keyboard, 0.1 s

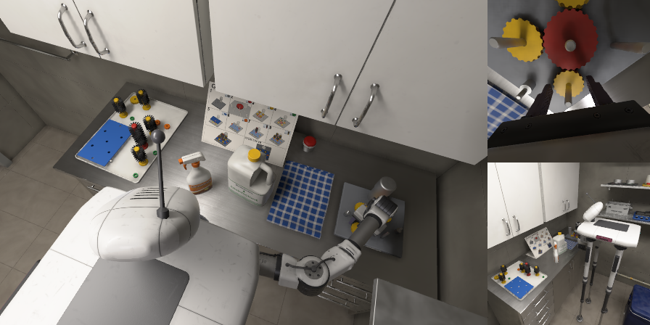R 501 1085 371, 0 100 1, 64 1 -77, 65. Base. Camera 1124, 2 85 53, 100 -3 0

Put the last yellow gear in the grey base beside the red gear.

> a1 r18 w2
